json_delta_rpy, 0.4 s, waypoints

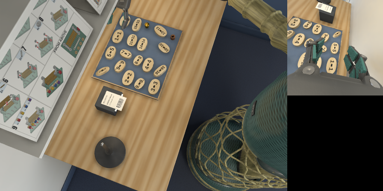R 906 -319 197, 6 71 -70, 100 -8 0, 71. Base. Camera 527 401 1369, 10 -31 -95, -95 -30 0

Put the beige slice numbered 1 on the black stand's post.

{"arm": {"position": {"x": 25.6, "y": -19.7, "z": -14.3}, "rotation": {"roll": -0.8, "pitch": -0.2, "yaw": 0.2}}, "base": {"forward": 0.2, "left": 0.0, "turn_left": 0.0}}
